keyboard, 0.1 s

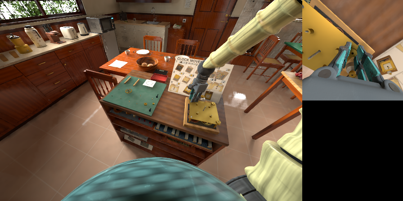R 301 497 507, 1 100 -1, -13 1 99, 20. Base. Camera 605, 0 71 70, 100 0 0

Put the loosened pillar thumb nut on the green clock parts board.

> a1 q12 x8
